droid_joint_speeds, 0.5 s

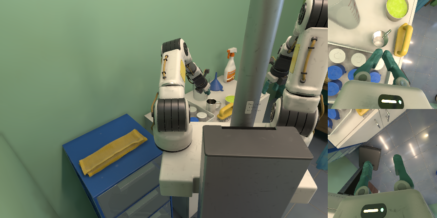R joints 17 7 2 126 13 38 -50, 407 -239 233, 19 10 -98, 44 -90 -1, 48. L joints 3 60 19 80 23 16 -63, 614 18 89, 40 -40 -82, -70 -71 0, 1. Torso joints 778. Camera -457 126 748, 80 12 -59, 10 -99 -6

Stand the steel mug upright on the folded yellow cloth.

[0.00, -0.01, 0.00, 0.01, 0.00, 0.00, 0.00, 0.33, -0.18, 0.61, -0.04, -0.77, -0.09, 0.16, -0.02, 0.04, 0.000]
